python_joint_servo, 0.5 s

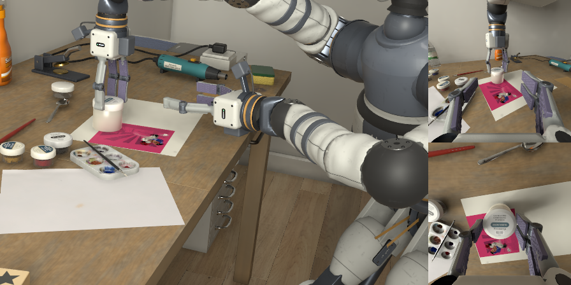R joints 144 -13 -64 80 60 -77 171, 479 -389 69, 0 0 -100, -75 -66 0, 63. L joints 107 16 83 117 -7 34 89, 392 -204 122, 37 -92 -11, -93 -38 1, 84. Torso joints 349. Camera 919 773 478, -48 -79 -37, -87 49 10
right.servo_j([2.507, -0.233, -1.119, 1.403, 1.051, -1.352, 2.989])
right.gripper.move(0.063)
left.servo_j([1.870, 0.288, 1.452, 2.050, -0.125, 0.591, 1.549])
left.gripper.move(0.084)
torso.move(0.349)

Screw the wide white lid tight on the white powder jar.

right.servo_j([2.504, -0.233, -1.116, 1.405, 1.053, -1.348, 2.990])
right.gripper.move(0.084)
left.servo_j([1.869, 0.287, 1.453, 2.049, -0.126, 0.590, 1.549])
